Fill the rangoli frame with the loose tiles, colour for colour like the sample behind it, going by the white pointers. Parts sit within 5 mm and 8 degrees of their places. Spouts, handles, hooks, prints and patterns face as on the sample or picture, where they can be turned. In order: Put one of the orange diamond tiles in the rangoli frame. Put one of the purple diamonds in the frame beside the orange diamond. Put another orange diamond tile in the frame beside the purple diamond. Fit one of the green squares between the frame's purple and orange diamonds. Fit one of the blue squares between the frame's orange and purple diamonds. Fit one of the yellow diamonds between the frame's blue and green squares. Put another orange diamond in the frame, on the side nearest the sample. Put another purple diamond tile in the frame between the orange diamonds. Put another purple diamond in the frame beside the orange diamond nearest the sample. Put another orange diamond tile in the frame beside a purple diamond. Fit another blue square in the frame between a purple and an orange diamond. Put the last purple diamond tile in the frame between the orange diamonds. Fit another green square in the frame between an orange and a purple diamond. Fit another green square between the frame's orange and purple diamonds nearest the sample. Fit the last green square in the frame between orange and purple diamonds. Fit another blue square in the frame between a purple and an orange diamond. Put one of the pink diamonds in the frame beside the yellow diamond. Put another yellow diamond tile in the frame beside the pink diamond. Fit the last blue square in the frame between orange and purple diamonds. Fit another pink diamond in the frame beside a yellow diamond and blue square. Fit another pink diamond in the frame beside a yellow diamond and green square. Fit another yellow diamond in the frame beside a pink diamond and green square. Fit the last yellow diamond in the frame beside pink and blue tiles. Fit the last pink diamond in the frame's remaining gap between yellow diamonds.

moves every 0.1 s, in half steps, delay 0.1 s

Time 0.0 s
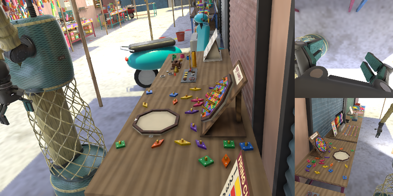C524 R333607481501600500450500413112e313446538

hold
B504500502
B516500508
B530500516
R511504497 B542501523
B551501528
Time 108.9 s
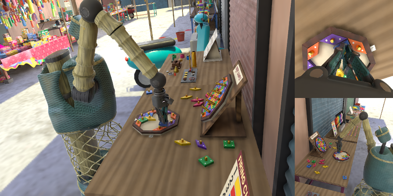C524 R497663530500600500415500448006e430510553

R503514495
R502510496
R501508498500500500510
R500504500500500500509
R500502500
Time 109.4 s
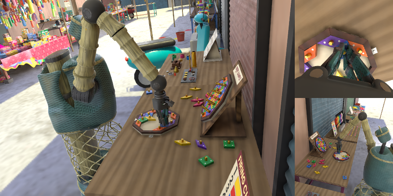C524 R498666529500600500415500447016e432511552

hold
R500496500
R500478500
R501462498500500500511
R511458488500502500500
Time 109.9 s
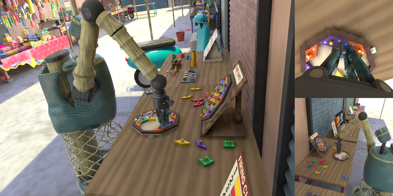C524 R498662529500600500415500447016e429510553

R523468474
R538484454500504500500
R550496440500504500500e524522459
R557500431500504500500e533530452
R561502424500504500500
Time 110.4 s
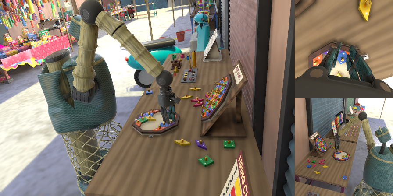C524 R509657515500600500413500450026e432513545

R563500425500504500500
R562500426498504499500
R563500425498506499500
R563500425
R560500425499504497500
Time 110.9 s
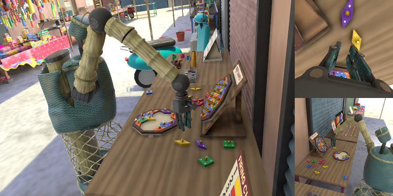C524 R526657494499600500411499454026e444524535

R555500430499504497500
R547498441498504499500
R540502455498504499500
R527514471
R514526482498502499500
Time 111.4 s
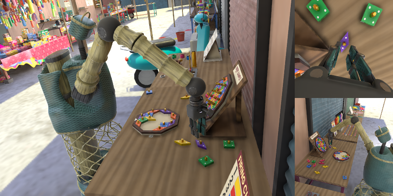C524 R538659479500600500410500457026e452534527

R506522494
R502512501
R499502502
hold
hold
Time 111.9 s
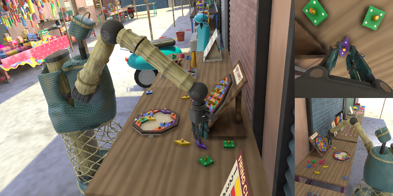C524 R539662478500600499410500457026e454536527

hold
R497514501
R495528502503498499500e502512483
R496530503e500512482
R499518502500500500500e503508490
R499506502e504504497
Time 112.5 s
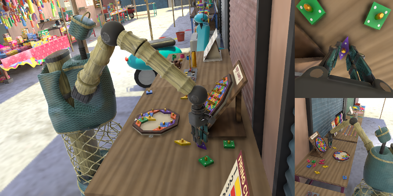C524 R538668478500600501410501457026e455538524

R499500502
hold
R500500500500500500474
hold
hold
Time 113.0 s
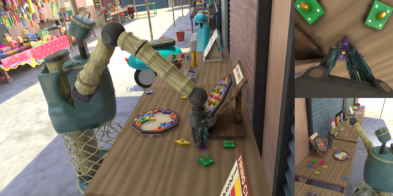C524 R538668478500600500410500457018e455538524

hold
R499496502
R499480502
R498460504500498500500
R484450512500496500500
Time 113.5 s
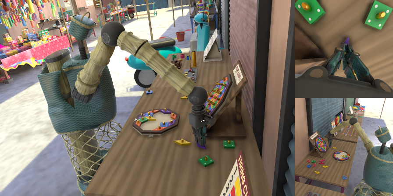C524 R538665478500600500410500457006e453536525

R469450524500492500500
R449464536500488500500
R433480546499484502500
R423492554499484502500
R419496559502484501500
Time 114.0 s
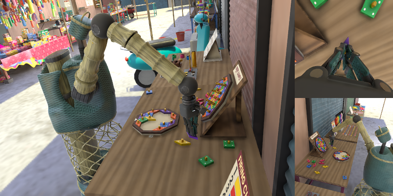C524 R525657487501600500415500447006e440524530

R416496560502484501500e436458514
R414498559501484503500e435462515
R414498559499484502500
R416498560500484500500
R415496561502484501500
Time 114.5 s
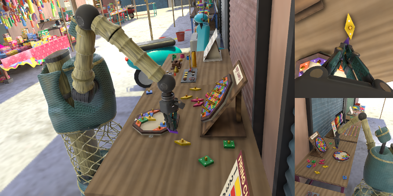C524 R502656503501600499424500435006e422513536

R416498560501484503500
R416500560501482503500
R419500559502484501500e453470545
R427500552502484501500e482468576
R440504545499486502500e504474590
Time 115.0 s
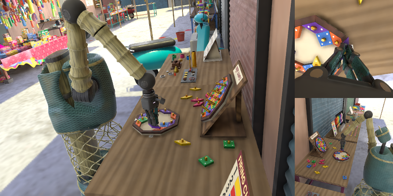C524 R479657520501600500435501424006e410504548

R461514531499488502500e511488556
R475524516502492501500e514500512
R488524505502496501500e513504493
R497518501
R501508503
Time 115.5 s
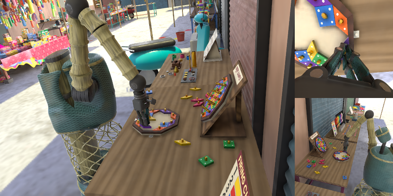C524 R471661525500600500442500419006e413504554

R499504502
R500502500
hold
hold
hold
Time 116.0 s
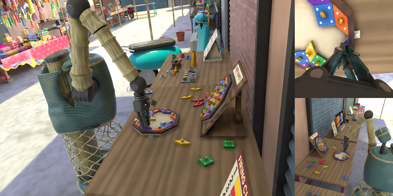C524 R471662526500600500442500419006e414504554

R499506502
R499512502
R498514499
R497512496
R497510496
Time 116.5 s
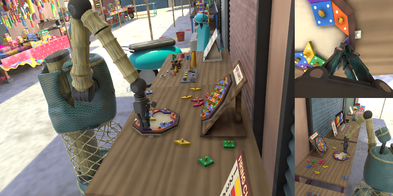C524 R471665525500600500442500419006e416505553

R498510499498500499510
R500506500498500499509
hold
hold
R500496500
